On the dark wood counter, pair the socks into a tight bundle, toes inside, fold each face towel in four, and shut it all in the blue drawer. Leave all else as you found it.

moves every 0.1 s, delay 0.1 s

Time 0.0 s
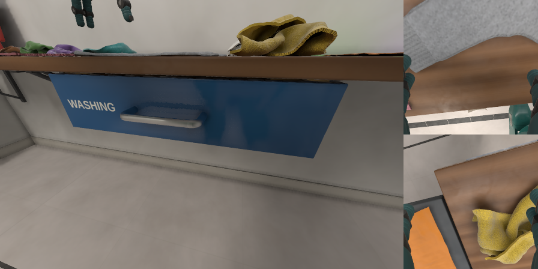C529 R543478301500600501410500543126t500425646i512574647m488574647e604433260 L443484350500600500590499457126t500575645i512426647m488426647e386444304 E525529

hold
R500498500 L500498500
R500494500e500503503 L500494500e500497500
R500489500e500502504 L500489500e500493500
R500485500e499497503 L500485500e500490501
R500481499e498493503 L500481500e500492503
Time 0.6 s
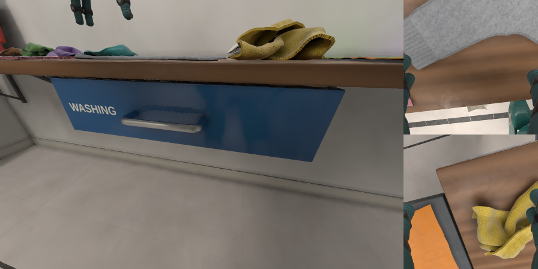C529 R545471301500600501410500544126t500425646i512574647m488574647e606430261 L445477350501600500590499457126t500575645i512426647m488426647e388439306 E525529

R500477500501500500500e497489502 L500477500500500500500e501492505
R500474500e497486501 L500474500e502491505
R500477500e496486501 L500476500e502489504
R500482500e497486501 L500481500e501489502
R500481500e497485500 L500482500501500500500e500487501
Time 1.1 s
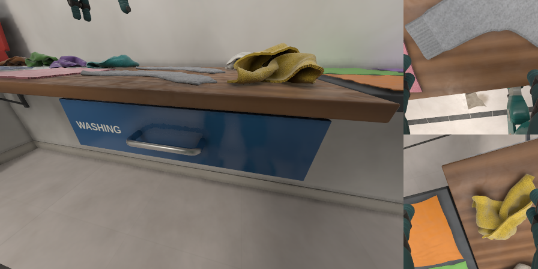C529 R546469304500600502410500544126t500425646i512574647m488574647e605435264 L445476353501600500590499457126t500575645i512426647m488426647e390445311 E525529

R500479500e497483499 L500480500e501486501
R500482500e497485499 L500482500e501487502
R500481500e497485499 L500481500e502486503
R500480500e497482499 L500480500e501484501
R500477499500500499500e497480498 L500477499e502483501
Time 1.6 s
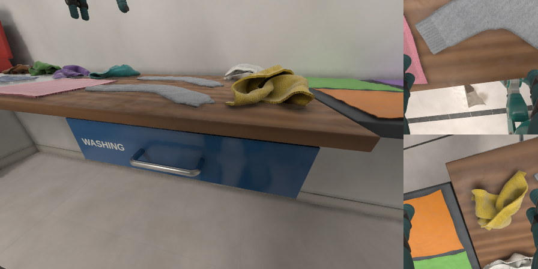C528 R543468303500600501409500542126t500425646i512574647m488574647e602435264 L442474351501600501591500458126t500575645i512426647m488426647e388446308 E525529

R500479500e497481498 L500479499e501484500
R500482500501500500500e498483498 L500481500e501484500
R500478500e497481497 L500478500e501482500
R499476499e496478496 L500475500e501479499
R499476499e495477495 L500476500e501479498
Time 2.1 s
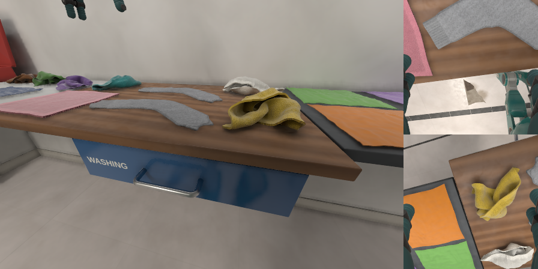C529 R545471301501600502410500543126t500425646i512574647m488574647e602441260 L444477349501600501590500457126t500575645i512426647m488426647e390453307 E525529

R500476500e495477494 L499477500501500499500e501479498
R500477500e495476493 L500477500e501479497
R500481500e495479493 L500480499500500500500e502481497
R500482500e494482492 L500481499e503482498
R500479500e493480490 L500480500e503480496
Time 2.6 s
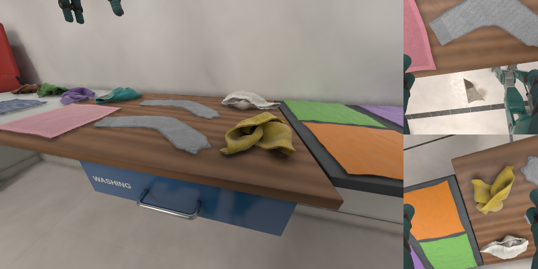C529 R543470299501600502409500543126t500425646i512574647m488574647e598440255 L442476347501600501591499458126t500575645i512426647m488426647e390453304 E525529

R500482500e492481489 L500483500e503479495
R501489501e491485489 L500489501499500500500e504483495
R500495501499500500500e492492491 L501494501499500501500e505488496
R501500502e494500496 L501500502499500501500e504494498
R501504502499500501500e498506501 L501504502
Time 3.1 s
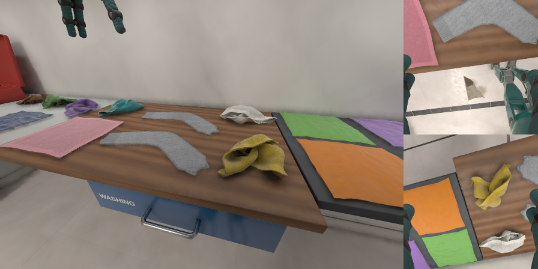C529 R542484299501600502409500542126t500425646i512574647m488574647e592452249 L441490347501600500591500458126t500575645i512426647m488426647e391464301 E525529

R501501501
R500497499500500500500
hold
L499498499500500500500
B500501500
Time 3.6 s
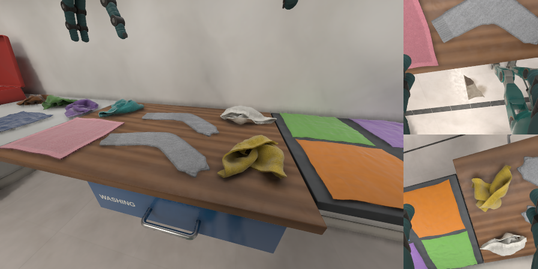C529 R542486299500600500410500543126t500425646i512574647m488574647e592454250 L441492347500600500591499458126t500575645i512426647m488426647e391465301 E525529

B501504502
B503508504
L499499500 B505513506
B506518507
B507522509
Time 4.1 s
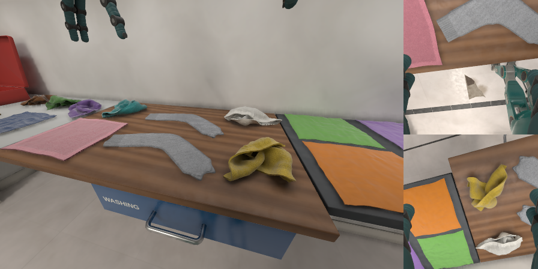C529 R540481302500600501410500543126t500425646i512574647m488574647e589450252 L439487350500600499590500457126t500575645i512426647m488426647e389460305 E525529

B508525510
R499499500 B509528512
B509531513
B510533514
B511535515
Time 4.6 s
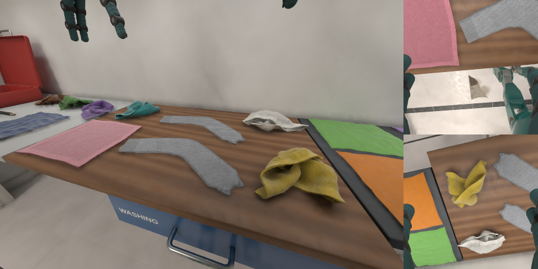C529 R544483299500600500410500543126t500425646i512574647m488574647e595451247 L444489347500600499590500457126t500575645i512426647m488426647e395462301 E525529

B512537516
B512538516
B512538516
B512538516
B511537516
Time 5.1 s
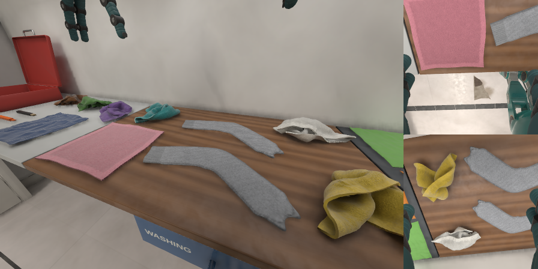C529 R538482301500600500410500543126t500425646i512574647m488574647e589450249 L437488349500600499590499457126t500575645i512426647m488426647e389461302 E525529

B511535515
B510533514
B510531513
B509528512
B508525510
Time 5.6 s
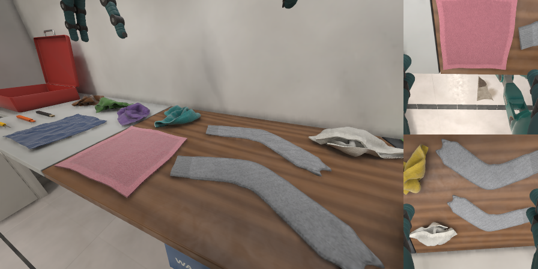C529 R540483303500600500409500542126t500425646i512574647m488574647e590451253 L439489350500600499591499458126t500575645i512426647m488426647e389462304 E525529

B507521509
B505517507
B504513506
B503509504
hold
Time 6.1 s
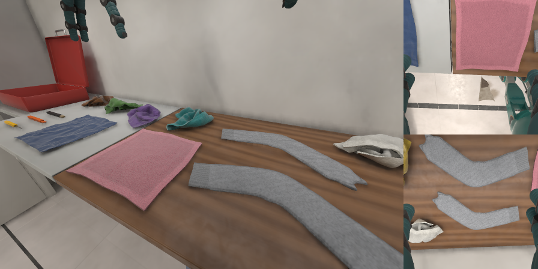C529 R542482298500600500409500542126t500425646i512574647m488574647e593450248 L441488345500600499591499458126t500575645i512426647m488426647e392461299 E525529

hold
hold
hold
hold
hold
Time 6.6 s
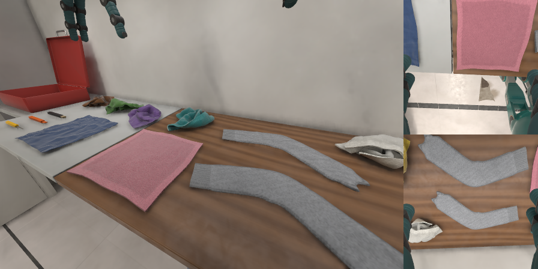C529 R543482298500600501409500542126t500425646i512574647m488574647e593450248 L442488345500600500591499458126t500575645i512426647m488426647e392461300 E525529

E488508
E462524
E433543
E414556
E415555
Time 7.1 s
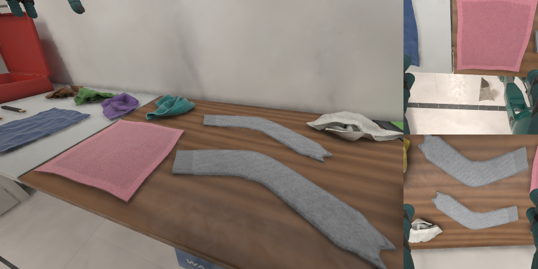C534 R536484304500600501405500530126t500425646i512574647m488574647e592452261 L430490338500600500595499470126t500575645i512426647m488426647e386463286 E512537

E438540
hold
hold
hold
hold
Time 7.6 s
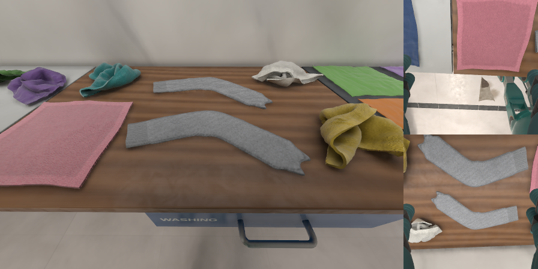C544 R503473310500600501400500500126t500425646i512574647m488574647e570442286 L392480311501600500600499500126t500575645i512426647m488426647e366453248 E500545

hold
hold
R502502503500501500500t500501500i500499500m500499500 L504501504t500498500i500502500m500502500
R504504506500502500500t500510500i500490500m500490500e504496498 L510503508501499500500t500490500i500510500m500510500e504498506
R507508510500504500500t500512500i500488500m500488500e507492497 L516505513502499500500t500488500i500512500m500512500e506494508
R509510513500506500500t500511500i500489500m500489500e509491496 L521506517502499500500t500489500i500511500m500511500e508491511
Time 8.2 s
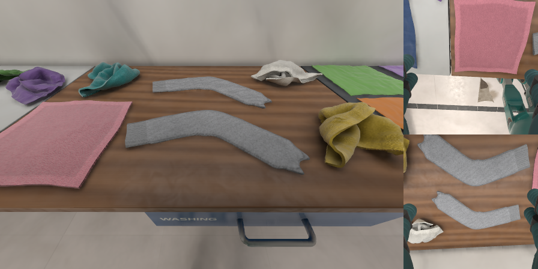C545 R504475312500600501400500502120t500430646i512568647m488568647e570441286 L394481312500600501600500501120t500569646i512432647m488432647e367453249 E500545

R512514516500507500500t500508499i500490499m500490499e509495497 L527510522503498500500t500492500i500511500m500511500e512490516
R513515519500507500500t500507500i500489500m500489500e508501499 L531512525504497501500t500494500i500511500m500511500e514490518
R513517520500508500500t500506500i500489500m500489500 L531514526504497501500t500494500i500511500m500511500e516497521
R513520519500509500500t500506500i500488500m500488500 L530516525503498500500t500494500i500511500m500511500e518505523
R512519518500508500500t500507500i500489500m500489500 L529516524503498500500t500493500i500511500m500511500
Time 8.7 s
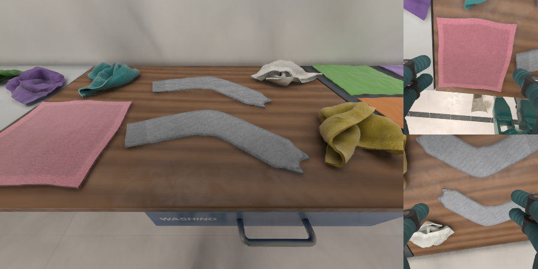C545 R511483321500600500401500516091t500443646i512551647m488551647e574440285 L409487325499600506600501505091t500557646i512449647m488449647e373448258 E500545

R512520517500508500500t500507500i500489500m500489500 L529517523504497500500t500493500i500511500m500511500
R512522516500508500500t500508500i500490500m500490500 L529519523504497500500t500492500i500511500m500511500
R512522516501508500500t500509500i500495500m500495500 L528518523504498500500t500491500i500505500m500505500
R511523516500508500500t500509500i500495500m500495500 L527520521504498501500t500491500i500505500m500505500
R511523515500509500500t500509500 L527521520504497501500t500491500
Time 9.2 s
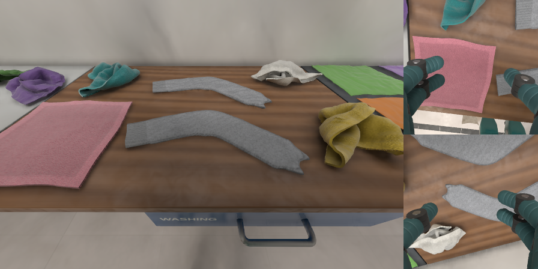C545 R518496332500600500405500532065t500456646i512538647m488538647e576448286 L426498339498599513599501510065t500544646i512462647m488462647e386455272 E500545

R510523514500509500500t500501500i500496500m500496500 L526522520504497500500t500503500i500501500m500501500
R510524513501508500500t500512498i500488498m500488498 L525522520503497500500t500493499i500508499m500508499
R509526513500508500500t500502500i500498500m500498500 L525523519503498500500t500496500i500501500m500501500
R509526513500508500500t500513498i500493499m500493499 L525523518504498501500t500491499i500505499m500505499
R509526512500508500500t500499501i500506501m500506501 L523524517504497501500t500498500i500497500m500497500
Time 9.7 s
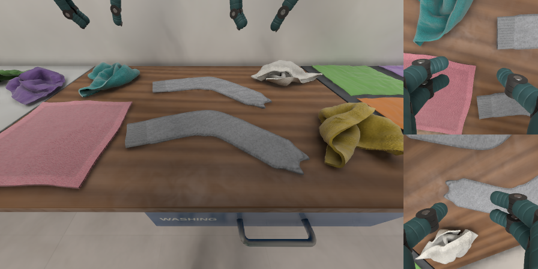C545 R523509339500600500412500547049t500465645i512531646m488531646e576455286 L440510350496598518599501515053t500537646i512467647m488467647e398461280 E500545

R509526511501508500500t500498500 L523525517504497500500
R509526510501508500500 L523526516504498500500
R508527509500508500500i500503500m500503500 L522525516503498500500
R508527509500508500500 L521526515503498500500
R508529509500507500500 L521527515503498500500
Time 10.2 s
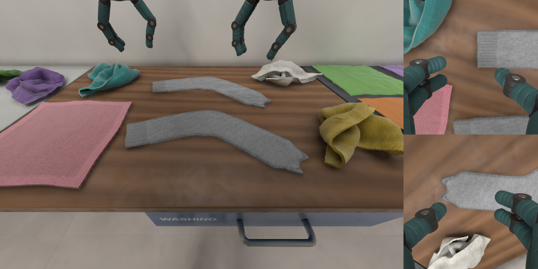C545 R528524344500600500420500560055t500463645i512536647m488536647e575463287 L452524359495597524598500520054t500536646i512465646m488465646e412468284 E500545

R508530509500505500500 L520529514503498501500
R507531507500504500500 L519530513
R506529506501504500500 L517529511502500500500
R505526505501503500500 L514526509
R504522504500502500500 L511523507501499500500
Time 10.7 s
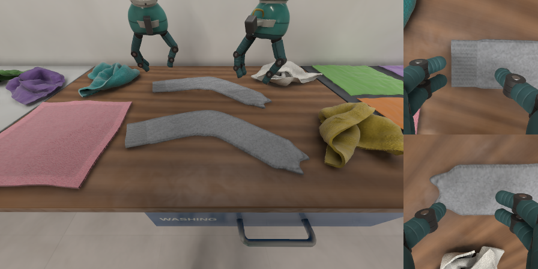C545 R531538348500600500425500566056t500463645i512536647m488536647e573470286 L461538365494596527598500522055t500536646i512465646m488465646e424474286 E500545

R503518503500502500500 L509519505501499500500
R502513502 L506514504
R501509501500501500500 L503510503501500500500
R500505500 L502505501
hold
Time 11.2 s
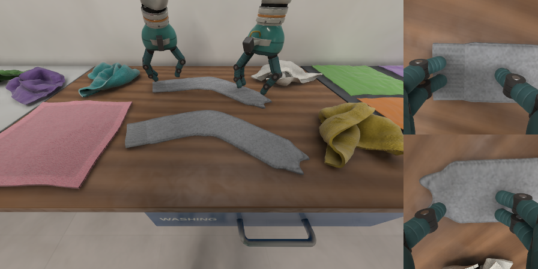C545 R533546349500600500427500568056t500463645i512536647m488536647e570475286 L465547368493596528597500522055t500536646i512465646m488465646e434478286 E500545

hold
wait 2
R500502500 L500502500
R500504500 L500504500
R500505500 L500506500
R500505500 L500505500
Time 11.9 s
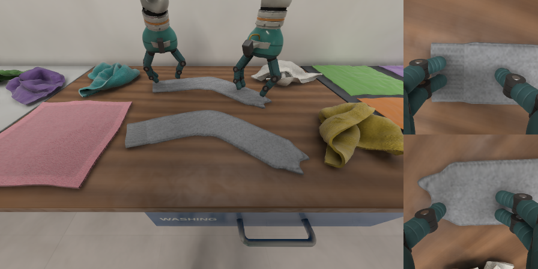C545 R533548349500600500427500568056t500463645i512536647m488536647e570476286 L465548368494596528597500523055t500536646i512465646m488465646e434478286 E500545

R500505500 L500505500
R500504500 L500504500
R500503500
L500501500
hold
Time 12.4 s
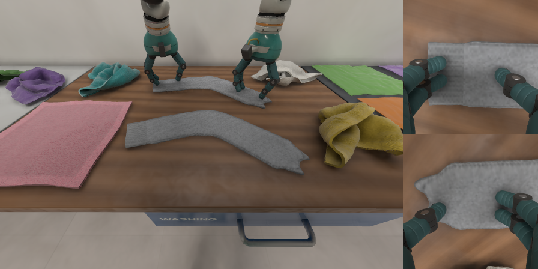C545 R533550349500600500427500568056t500463645i512536647m488536647e569477286 L465550368494596528597500522055t500536646i512465646m488465646e435479286 E500545

L500500500
hold
R500501500 L500501501
R500502500 L500502501
R500504500 L500503501
R500504500 L500503501
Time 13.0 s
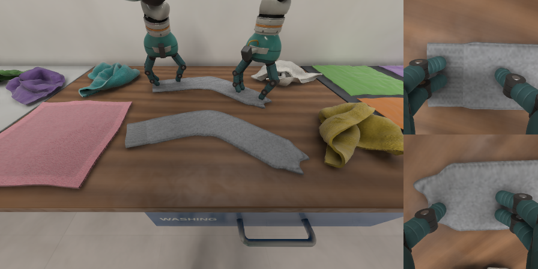C545 R533550349500600500427500568056t500463645i512536647m488536647e569477286 L465550368494596529597500522055t500536646i512465646m488465646e436480286 E500545

R500504500 L500504501
R500503500 L500503501
R501504500 L500504501
L500504501
hold
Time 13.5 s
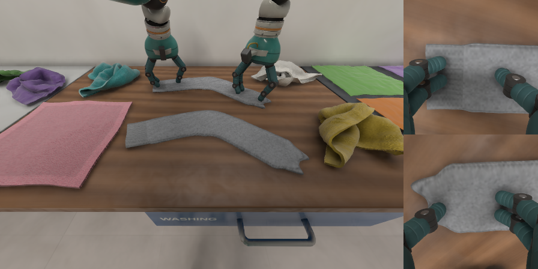C545 R533551350499600500427499568055t500463645i512535647m488535646e569478286 L465552369493596529597500523055t500536646i512465646m488465646e438480286 E500545

hold
hold
Rt500501500 Lm500499501
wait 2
Ri500501500 Lm500499502
Rt500501501m500501501
hold
R500503500
Rt500505500i500496500m500496500 Lt500496500i500504500m500504501
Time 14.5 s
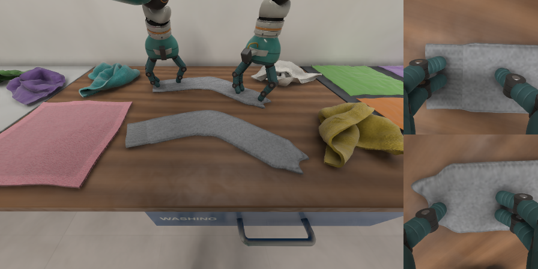C545 R533551350499600500427499568055t500463646i512536646m488536647e569478286 L465552369493596528597501522055t500537646i512465646m488464647e438480286 E500545

R499503501i500495500m500495500 L501504501t500495500i500505500m500505500
R499503502t500506499 L502504501t500495500
R499503502t500506499i500495500m500495500 L503503501t500495500i500505500m500505500
R499503502t500505500i500495500m500495500 L504503501t500495500i500505500m500505500
R499503502t500505500i500495500m500495500 L504503501t500494500i500505500m500505500
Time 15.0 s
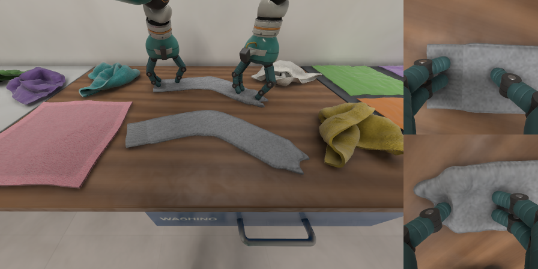C545 R532551350500600500427500568044t500469645i512531646m488531646e568478286 L465551369493596528597501523045t500531646i512470647m488466647e439480286 E500545

R499503502t500504500i500495500m500495500 L504503501t500494500i500505500m500505500
R499503502t500505500i500496500m500496500 L504504501t500494500i500505500m500505500
R498503502t500505500i500496500m500496500 L504504501t500494500i500505500m500505500
Rt500505500i500496500m500496500 L504504501t500494500i500505500
R498503502t500505500i500496500m500496500 L504504501t500494500i500505500m500505500
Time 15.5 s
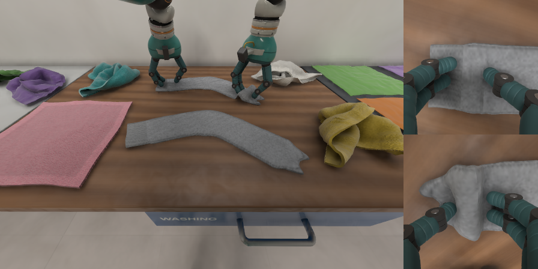C545 R531551351500600500427500568032t500476645i512525646m488525646e565478286 L467552369493596529597501522031t500522646i512477646m488469646e441480286 E500545

R498504502t500504500i500496500m500496500 L504504501t500494500i500505500m500500501
R498504502t500504500i500496500m500496500 L504504501t500494500i500505500m500499500
R498504502t500504501i500496501m500497501 L504504501t500494500i500505500
R498503502t500504501i500496501m500497501 L504504501t500494500i500505500
R498503502t500504500i500496500m500497500 L505504501t500494500i500505500m500500501
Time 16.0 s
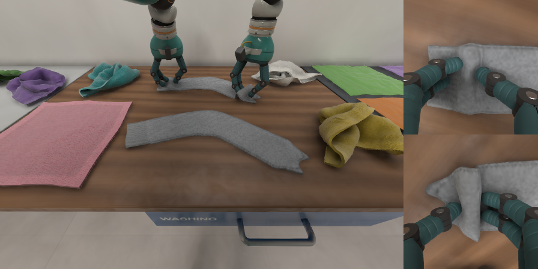C545 R530551352500600500427500568020t500482646i512519647m488519646e562478287 L468552370493596529597501522019t500512646i512485647m488467646e445479286 E500545

R498504502t500506500i500495500m500496500 L505504501t500494500i500505500m500500501
R498504502t500506500i500495500m500496500 L504504501t500494500i500505500m500500501
R498503502 L504504501t500494500i500505500
R498503502t500505500i500495500m500496500 L504504501t500494500i500505500m500501500
R498504502t500505500i500495500m500496500 L504504501i500506500m500501500
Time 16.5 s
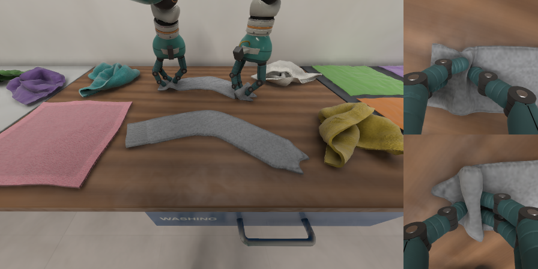C545 R529551353500600500427500568008t500489646i512513646m488514646e560478287 L470551370493596529597501522009t500504646i512490647m488465647e448479286 E500545

Rt500505500i500495500 Li500506499m500501500
R499503501t500505500i500495500m500496500 Li500507499m500500501
Rt500505500i500495500 Li500508499
R500504500t500505500i500495500m500496501 Lt500491496i500507497m500504500
Rt500501499i500494499m500495500 L501505500t500479488i500517491m500516497
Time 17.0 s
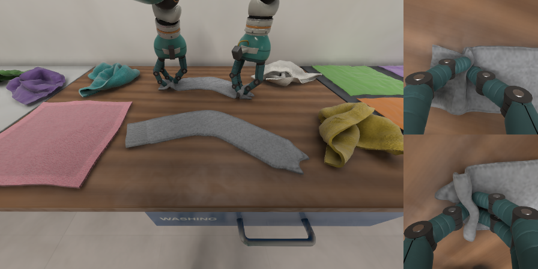C545 R528551354500600500427500568000t500493646i512509647m488511647e559478287 L470551370493596529597501522008t500504647i512492649m488464647e449479285 E500545

Rt500500499i500498499 Lt500469478i500526485m500526494
Rm500493499 Lt500468475i500530482m500526492
L500503501t500472478m500518495
R501504499t500507497i500495498m500495498 Li500532482
Rt500520489i500485493m500486493
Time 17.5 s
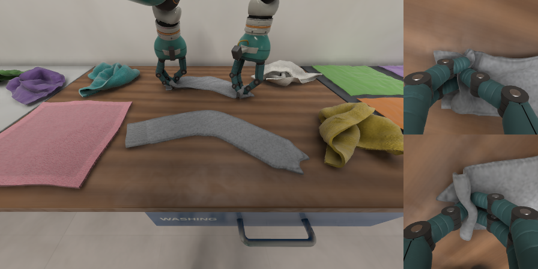C545 R528551354500600500427500568000t500491646i512508647m488508647e559478287 L471552370493596529597500522000t500496643i512491648m488482643e450479285 E500545

Rt500531480i500476487m500477487
Rt500533477i500474485m500474485
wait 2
R501499499 L500498500
R501495498 L500494499
R501488497 L499487497
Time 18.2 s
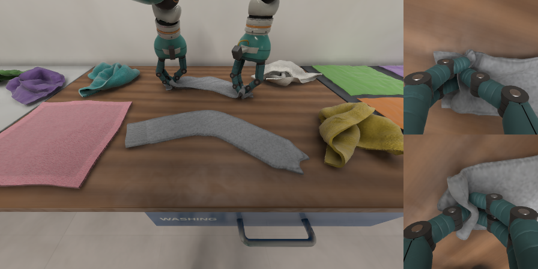C545 R528551353500600500427500568000t500494645i512506646m488507646e559478287 L471551370493596529597500523000t500496643i512491648m488482643e449479285 E500545

R501483495 L499482495
R500480492 L499480492
R500480490 L500480490
R501482489 L499482488
R501486487 L500485486498499499500
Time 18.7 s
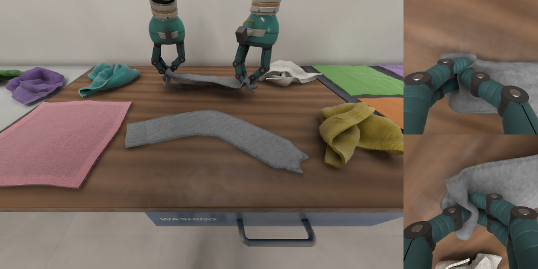C545 R528540350500600500427500568000t500494645i512506646m488507646e567473287 L471541366493596529597500522000t500496643i512491648m488482643e436475287 E500545

R500489484 L499488483
R500491482500499500500 L499489480497499500500
R500491479 L498490477497499500500
R501492477499499500500 L499492475497498499500
R501494476499499500500e518495495 L499494474497498499500
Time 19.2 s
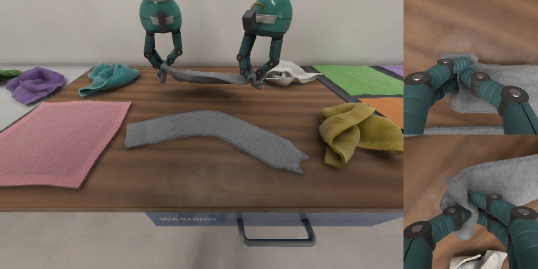C545 R529534339500600501426500567000t500494645i512506646m488507646e580471284 L470534354494597524597500525000t500496643i512491648m488482643e422472286 E500545

R500496476499499500500e517495495 L499494473497499499500
R500497476 L499496474497499499500
R500499476 L498499475497499500500
R500501477500499500500 L499501475
R500503477 L499503474
